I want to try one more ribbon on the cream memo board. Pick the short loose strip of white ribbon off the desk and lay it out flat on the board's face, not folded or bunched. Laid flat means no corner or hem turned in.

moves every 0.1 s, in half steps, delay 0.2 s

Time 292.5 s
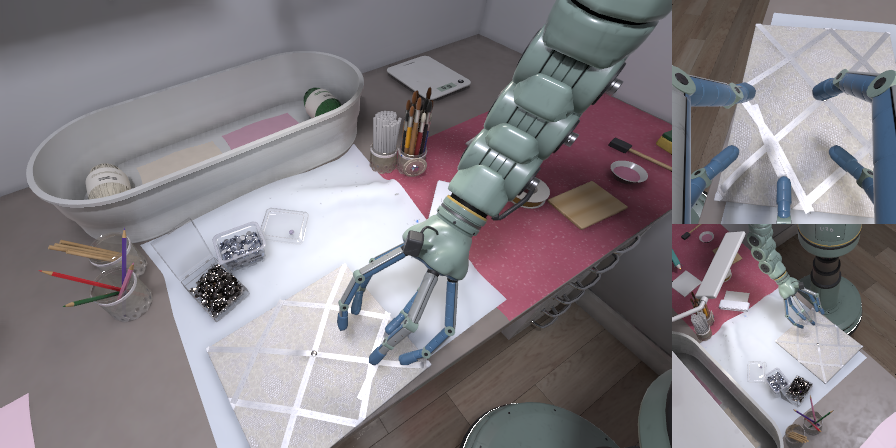C551 R514629296448572454505557582091t500448691i550484692m531542692r470542692l451484691e565521332

R500506503
R502506504
hold
R500504503
R500504503
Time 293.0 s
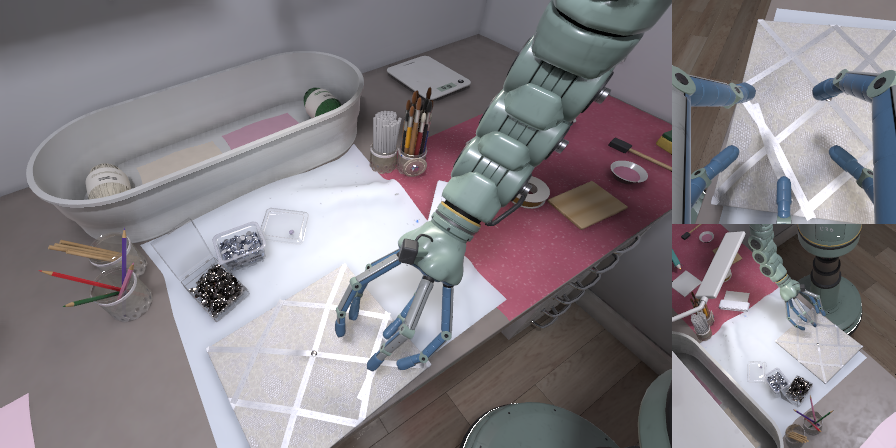C551 R514631296448572453505557582091t500448691i550484692m531542692r470542692l451484691e565523332

R502504501
R502502501
hold
hold
hold
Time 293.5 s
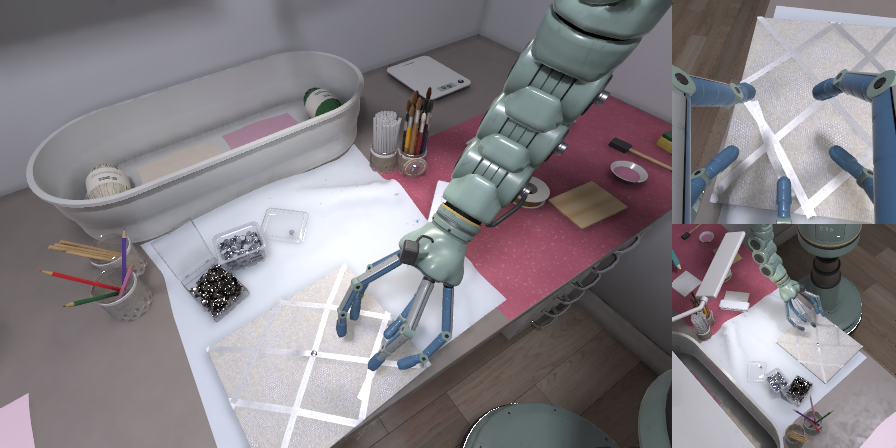C551 R514631296448572454505557582091t500448691i550484692m531542692r470542692l451484691e565523332

hold
hold
hold
hold
R500502500
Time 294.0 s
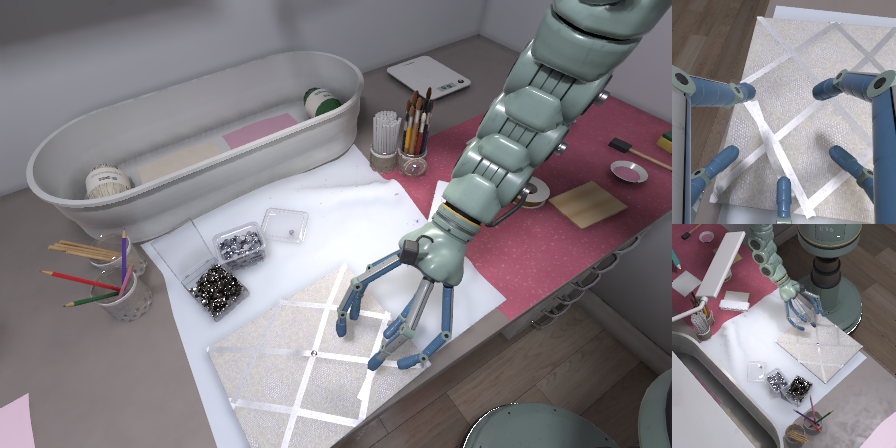C551 R514631296448572454505557582091t500448691i550484692m531542692r470542692l451484691e565523332

hold
hold
hold
hold
Rr499501500
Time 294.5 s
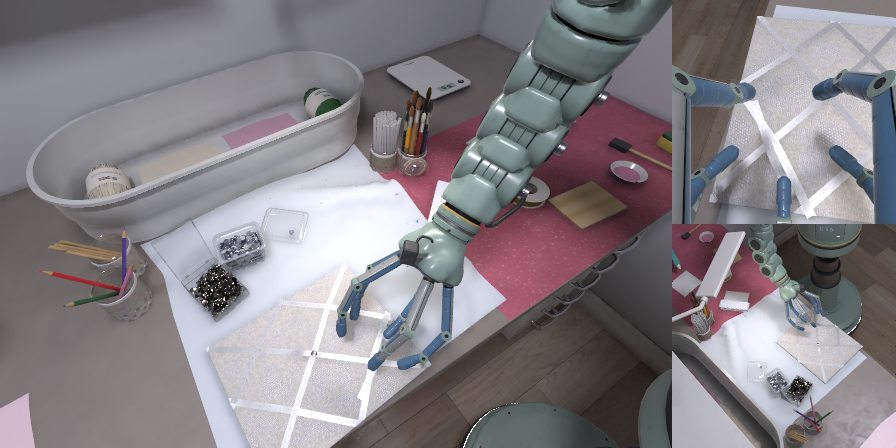C551 R514632296448572454505557582091t500448691i550484692m531542692r470542691l451484691e565524332

R500496500
R500492500
R502486504
R506480508499502502500
R517476520497506503500
